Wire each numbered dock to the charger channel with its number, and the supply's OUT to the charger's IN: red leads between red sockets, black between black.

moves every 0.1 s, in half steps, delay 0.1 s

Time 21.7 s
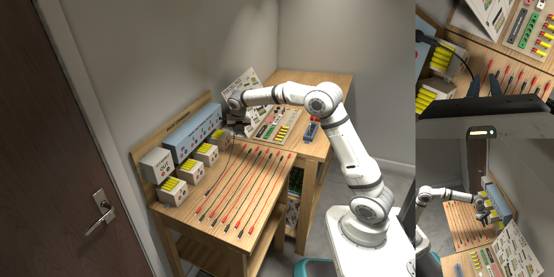C533 R521679522505595532599499487021e582601441

R512552514502538501500
R513552517504536501500
R511552516502532501500
R510544514502528501500
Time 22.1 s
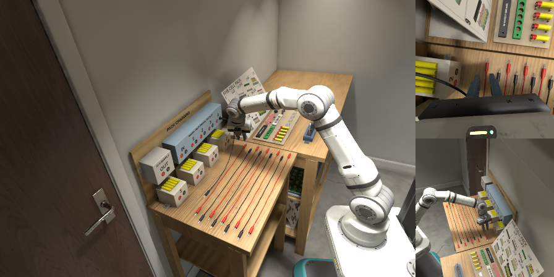C533 R524690526513594531592500461021e578605446

R508532509502520501500
R506520506502512501500
R503510503500506500500
hold
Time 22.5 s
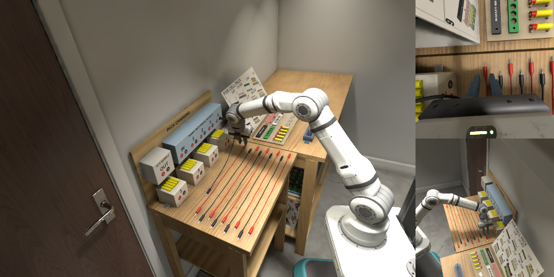C533 R525697528517594530586501449021e576608448

hold
hold
hold
hold
